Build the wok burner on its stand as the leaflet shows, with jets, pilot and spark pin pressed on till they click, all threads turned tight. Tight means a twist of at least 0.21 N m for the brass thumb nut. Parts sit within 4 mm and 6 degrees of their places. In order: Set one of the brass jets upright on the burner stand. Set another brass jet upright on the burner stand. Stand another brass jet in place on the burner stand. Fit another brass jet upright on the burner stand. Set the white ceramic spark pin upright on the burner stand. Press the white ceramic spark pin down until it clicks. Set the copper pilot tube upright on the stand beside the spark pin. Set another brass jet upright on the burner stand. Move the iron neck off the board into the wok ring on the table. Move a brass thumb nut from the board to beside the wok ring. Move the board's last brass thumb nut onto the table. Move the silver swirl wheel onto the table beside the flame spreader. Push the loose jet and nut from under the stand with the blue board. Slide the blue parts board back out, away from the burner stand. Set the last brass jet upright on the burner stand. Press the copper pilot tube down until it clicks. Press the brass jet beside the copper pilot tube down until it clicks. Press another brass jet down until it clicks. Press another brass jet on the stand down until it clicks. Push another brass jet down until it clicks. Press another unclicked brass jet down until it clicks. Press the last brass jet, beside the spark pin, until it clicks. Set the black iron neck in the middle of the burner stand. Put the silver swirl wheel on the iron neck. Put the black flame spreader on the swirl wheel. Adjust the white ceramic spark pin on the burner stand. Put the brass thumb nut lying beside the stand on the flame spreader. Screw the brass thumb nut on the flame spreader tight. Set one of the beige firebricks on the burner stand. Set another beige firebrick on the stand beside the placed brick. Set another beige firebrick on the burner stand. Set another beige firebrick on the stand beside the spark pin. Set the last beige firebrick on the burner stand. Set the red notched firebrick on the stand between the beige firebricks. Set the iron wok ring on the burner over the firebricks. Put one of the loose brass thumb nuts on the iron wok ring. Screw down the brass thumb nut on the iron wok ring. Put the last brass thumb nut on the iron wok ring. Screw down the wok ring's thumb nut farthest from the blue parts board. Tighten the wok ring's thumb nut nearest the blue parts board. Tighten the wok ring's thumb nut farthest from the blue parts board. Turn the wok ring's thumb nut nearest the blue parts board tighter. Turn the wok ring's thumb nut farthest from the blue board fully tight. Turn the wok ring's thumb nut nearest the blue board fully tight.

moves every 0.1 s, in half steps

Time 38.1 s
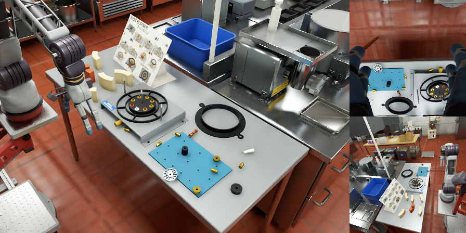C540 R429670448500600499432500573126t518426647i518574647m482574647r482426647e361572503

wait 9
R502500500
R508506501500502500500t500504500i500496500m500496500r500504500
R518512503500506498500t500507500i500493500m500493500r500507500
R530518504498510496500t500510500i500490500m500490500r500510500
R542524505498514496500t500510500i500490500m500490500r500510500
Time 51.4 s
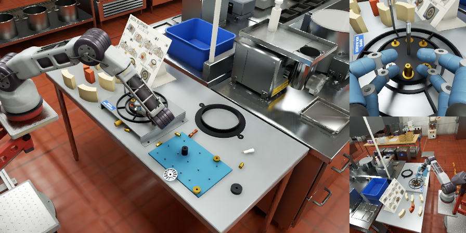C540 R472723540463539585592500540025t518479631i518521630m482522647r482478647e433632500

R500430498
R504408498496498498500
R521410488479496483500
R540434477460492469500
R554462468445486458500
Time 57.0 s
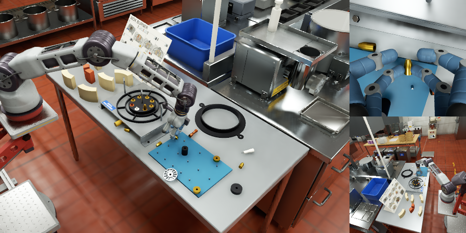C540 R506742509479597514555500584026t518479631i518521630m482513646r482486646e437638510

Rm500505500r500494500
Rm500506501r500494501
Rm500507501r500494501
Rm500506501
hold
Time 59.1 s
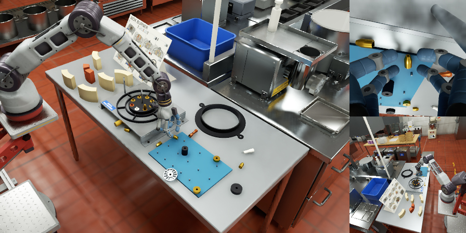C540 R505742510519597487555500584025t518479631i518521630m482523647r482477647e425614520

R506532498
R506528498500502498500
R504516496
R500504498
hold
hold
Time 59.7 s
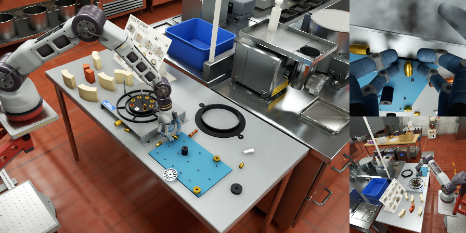C540 R505746510520597487556500583025t518479631i518521630m482523647r482477647e428618519

Rm500496501r500504501
Rm500495500r500505500
Rm500495500r500505500
Rm500494499r500506499
Rm500494499r500506499
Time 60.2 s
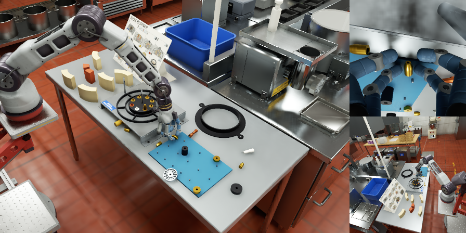C540 R505746510520597487556500583025t518479631i518521630m482517647r482483647e428618519

Rm500494499r500506499
Rm500494499r500506499
Rm500494499r500506499
Rm500494499r500506499
hold
Rm500494498r500506498
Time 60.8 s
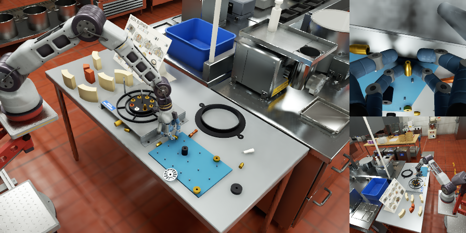C540 R505746510520597487556500583025t518479631i518521630m482514647r482487647e428618519

hold
R500500500
R498486502
R496468504
R494436504
R494410504
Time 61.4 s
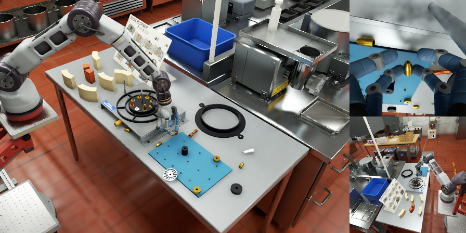C540 R504737511520597487556500583025t518479631i518521630m482514647r482487647e424613520

R496388504500498502500
R496382506496494502500
R491390519482478503500
R482412533470458508500
R477448546459444511500
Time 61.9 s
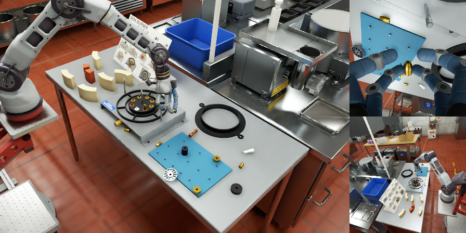C540 R501710515520595477536515592025t518479631i518521630m482514647r482487647e412599524

R475478548453438513500
R476498554451436517500
R476500552451436521500
R476502552450440526500
R476502552448442530500
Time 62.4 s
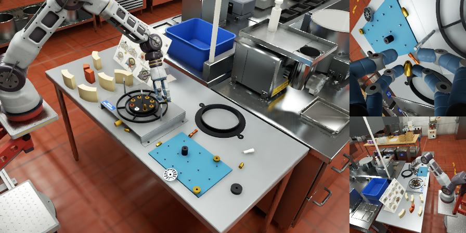C540 R495708528526582449476557579026t518479631i518521630m482514647r482487647e409597539

R476504552448444534500
R474504552447448538500
R474504552447452542500
R476504552447454544500
R475502550447458546500
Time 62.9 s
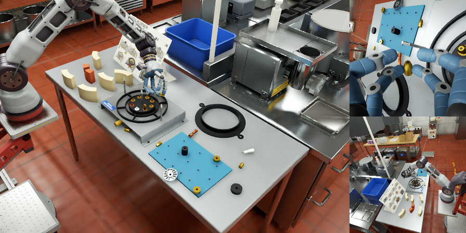C540 R489708540529563428430566530026t518479631i518521630m482514647r482487647e410604556

R473504550445462550500
R473504550446466552500
R475504550446468554500
R475504550446472556500
R477512548448478556500
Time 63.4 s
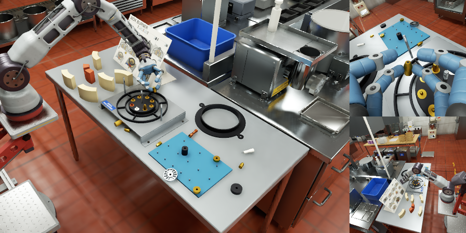C540 R481708555531533411405519475026t518479631i518521630m482514647r482487647e411617572

R480542535463486541500
R489570519478492524500
R496568506489498511500
R498550502
R500524500
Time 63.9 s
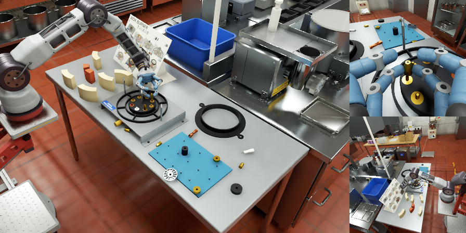C540 R479722558530523408405499469026t518479631i518521630m482514647r482487647e415633581

R500508500
hold
hold
R502502502502498500500
R502506502
R502506502
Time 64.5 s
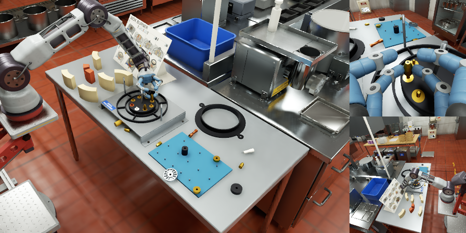C540 R480723559531524408405500468026t518479631i518521630m482514647r482487647e415633581

hold
R500504500
R500506500
R500508500
R500506500
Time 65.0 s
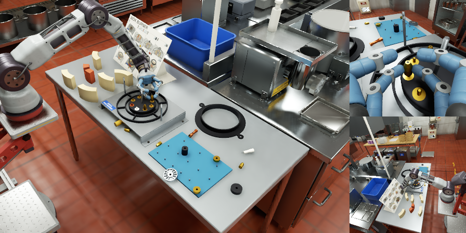C540 R480725559531524408405500468026t518479631i518521630m482514647r482487647e416635581

R500506500
hold
hold
R500500500
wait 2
Rm500504499r500496499
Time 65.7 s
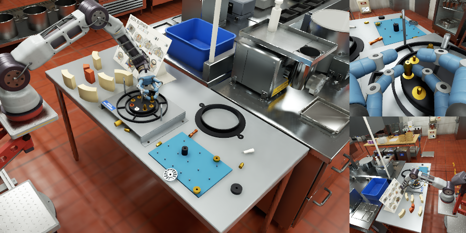C540 R480725559531524408405500468026t518479631i518521630m482514647r482487647e416635582

hold
hold
Rm500505500r500495500
Rm500506501r500494501
hold
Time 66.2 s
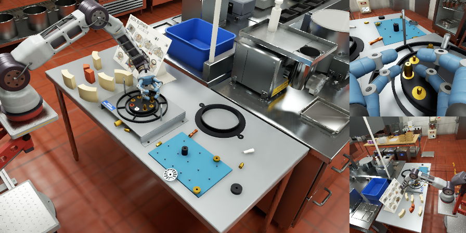C540 R480725559531524408405500468026t518479631i518521630m482521647r482480647e416635582

hold
Rm500501500
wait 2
R500482500
R500460500
R500424500502500500500
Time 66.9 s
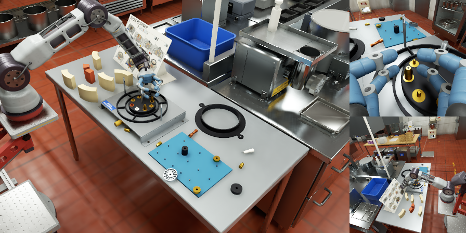C540 R480721559531524408405500468025t518479631i518521630m482523647r482478647e415632581

R502404496506502496500
R502412476524510476500
R507444455541518459500
R508470443553526448500
R510490441556532446500
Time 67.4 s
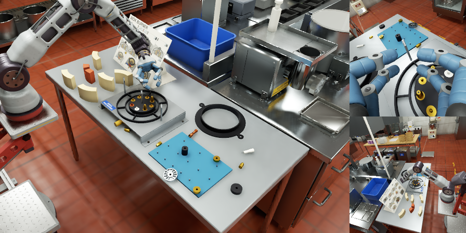C540 R481704551529541414406531484025t518479631i518521630m482523647r482478647e409611569

R510496439556538448500
R510496439557542452500
R508496439557546454500
R508496437555552458500
R510498439553556462500
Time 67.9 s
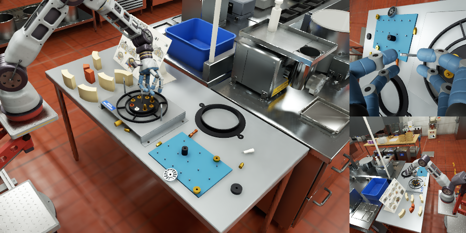C540 R483704535522571433435562544025t518479631i518521630m482523647r482478647e405597550

R510498439552558466500
R510496439550562470500
R510496437548566473500
R510498437547568479500
R510498437545570483500
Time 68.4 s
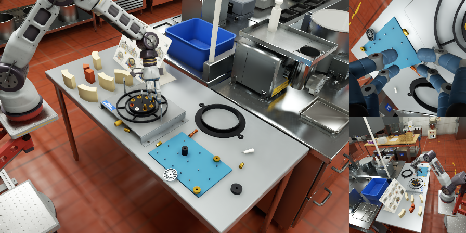C540 R485704519512591461492540591025t518479631i518521630m482523647r482478647e403591532

R510500437543572487500
R510500437542574493500
R510514437540574499500
R510536443536570501500
R507576459526552502500
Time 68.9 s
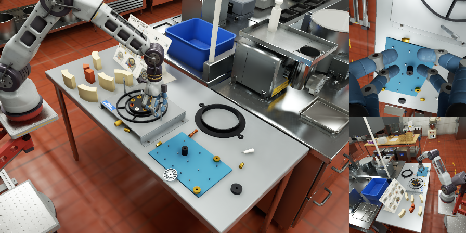C540 R488708504501600493556505583025t518479631i518521630m482523647r482478647e408595515

R504610476516530503500
R501624490508512501500
R498614496502504500500
R498586502
R498556500
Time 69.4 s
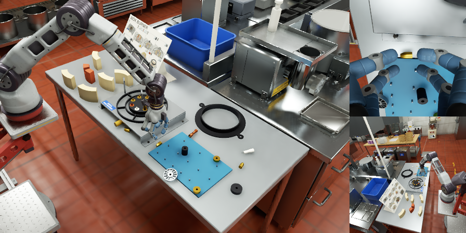C540 R488736501499600500567500574026t518479631i518521630m482523647r482478647e420609510

R500526500
hold
hold
hold
Rm500505500r500495500
hold
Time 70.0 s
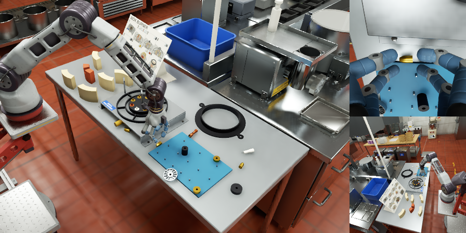C540 R488739501500600500567500574026t518479631i518521630m482523647r482477647e422611510

Rr500495500
hold
hold
hold
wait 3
R500506500494498504500
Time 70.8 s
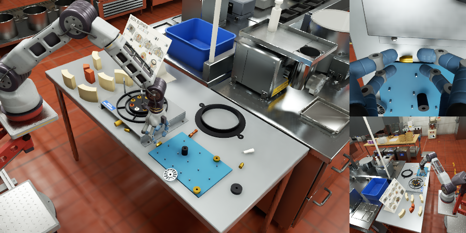C540 R488739501500600500567500574025t518479631i518521630m482527647r482472647e422611510

R500514500489496509500
R500524502483496515500
R500528498481496515500
R498530498487498511500
R496522498
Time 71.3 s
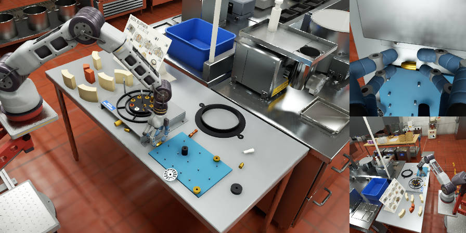C540 R488745500489599487564517575025t518479631i518521630m482527647r482472647e427618514

R498512498
R500506500
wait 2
R500500500
R500502500
hold
R500502500
Rm500501500
Rm500502500
Rr500508500
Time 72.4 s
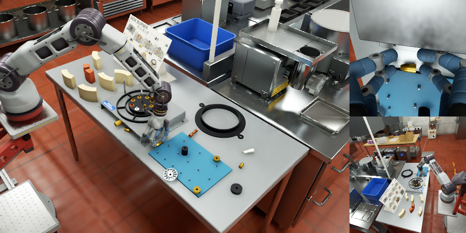C540 R488747500489599487564517575025t518479631i518521630m482527646r482472647e428619514

Rm500494500
Rm500495502r500508500
Rr500508499
Rm500498501r500509499
Rr500509499
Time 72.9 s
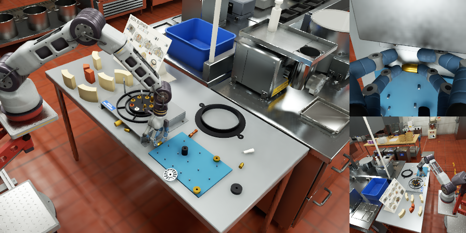C540 R488747500489599487564517575025t518479631i518521630m482523648r482483647e428619514

Rr500509499
Rr500509498
Rm500498500
hold
hold
R502488502
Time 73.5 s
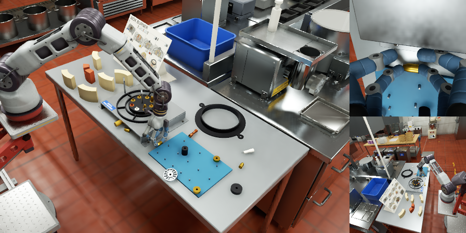C540 R487746500489599487564517575026t518479631i518521630m482524648r482486647e428619514

R504472502500502500500
R510460499500512500500r500506498
R520456493500528500500m500497500
R531472480500550500500r500506498
R538492467502568502500r500506498
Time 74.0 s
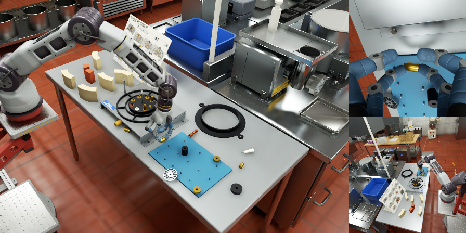C540 R493738498486599490582517555025t518479631i518521630m482525649r482490646e427618512

R540502463500576502500m500495499r500506498
R538502465498572502500
R528514474498554502500
R517524483500534502500
R508526493500516502500
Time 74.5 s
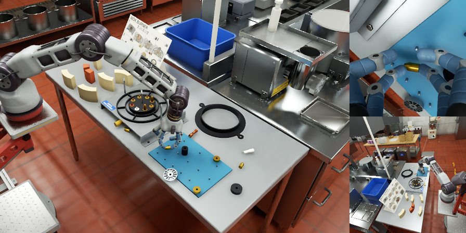C540 R500741491481598498598519509026t518479631i518521630m482525649r482490646e433630505

R502522498
R500514500
R500504500500500498500
hold
hold
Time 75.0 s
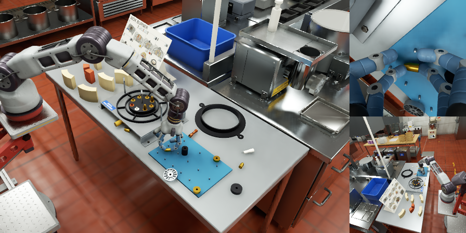C540 R500744491481598498598519508026t518479631i518521630m482525649r482490646e433632505

Rm500502500r500494500
Rm500504500r500494499
Rm500505500
Rm500503499r500494499
Rm500500499r500492501
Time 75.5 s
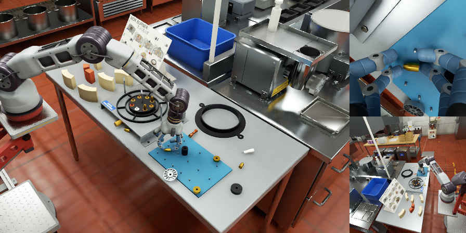C540 R500744491481598498598519508026t518479631i518521630m482529649r482484645e433632505

Rm500499499r500491501
Rm500499499r500491501
hold
Rm500500499r500496500
hold
hold
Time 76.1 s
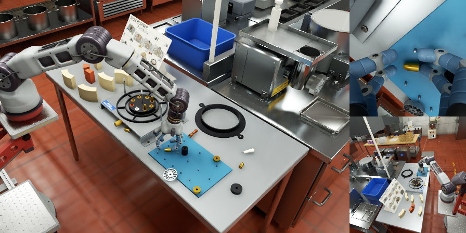C540 R500744491481598498598519508025t518479631i518521630m482527647r482473646e433632505

R500484500
R500468498502494498500
R496468496505468492500
R489482493509442483500
R487492491508428477500
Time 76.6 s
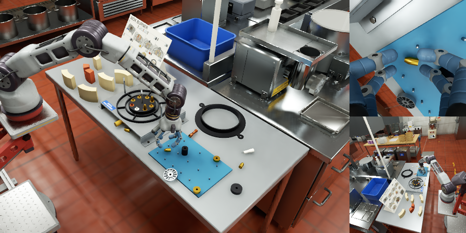C540 R499738490488599499595512530026t518479631i518521630m482528647r482472646e430624504

R485498489508422475500
R485500491504418474500
R487500489500418472500
R487500491494418474500
R485500489490418475500
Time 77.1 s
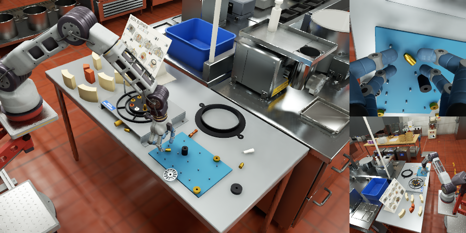C540 R496738487512599500549493587026t518479631i518521630m482528647r482472646e421612502

R487500491488424475500
R489502491488432477500
R491502493489446481500
R492500495489462487500
R496500498493478492500
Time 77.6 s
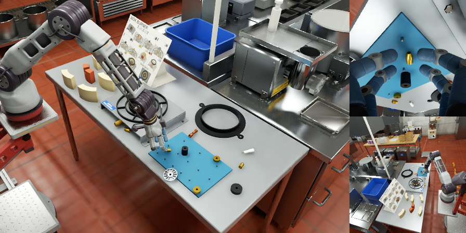C540 R494738485530595502495499600026t518479631i518521630m482528647r482472646e417607500

hold
hold
hold
Rm500495500r500505500
hold
hold
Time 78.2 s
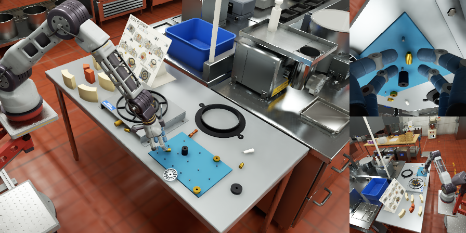C540 R494738485531595502492500600026t518479631i518521630m482524647r482476646e416607499

hold
hold
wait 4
R502508502500502504500
R504518504501502508500
R508530503499502510500
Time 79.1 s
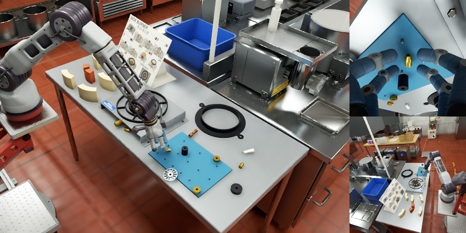C540 R494740486528596502493500600026t518479631i518521630m482523647r482477646e418608500

R510534503499502510500
R510530503
R504522502500500502500
R502512500
hold
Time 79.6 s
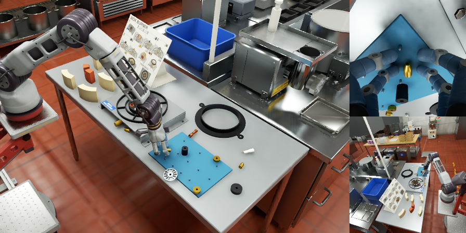C540 R496747486524597502493500600026t518479631i518521630m482522646r482477646e422614500

Rm500501500
hold
hold
R500498500
Rm500502500
R500498500
Rm500501500
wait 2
Rm500496501r500504501
hold
Rm500496500r500505500
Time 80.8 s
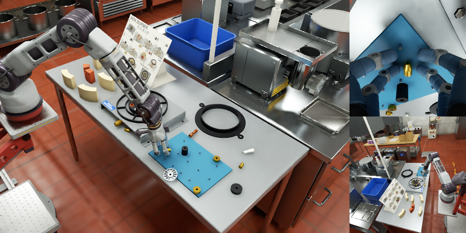C540 R496746486524597502493500600026t518479631i518521630m482521647r482480647e422614500

Rm500494499r500506499
Rm500494499r500506499
Rm500494499r500506499
Rm500495499r500506499
Rm500495499r500506499
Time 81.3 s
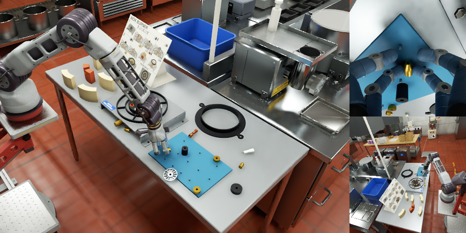C540 R496746486524597502493500600025t518479631i518521630m482515646r482487646e422614500

Rm500495500
Rr500506499
hold
hold
R496488500m500495498
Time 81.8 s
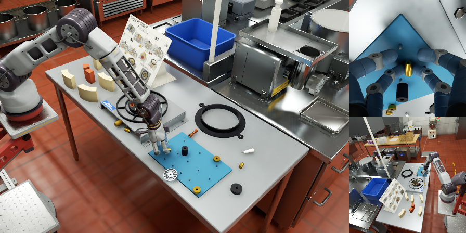C540 R496746486524597502493500600026t518479631i518521630m482515647r482487647e422614500

R492470501
R488442505496496502500
R487418513490492503500
R486398525484490503500
R484390533480486505500
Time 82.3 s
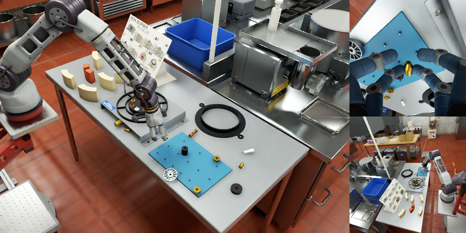C540 R492726490523597495487508599025t518479631i518521630m482514647r482487647e414602505

R481390543479480510500
R478396554475476512500
R469412570465470516500
R458430581453462521500
R456454587446458526500
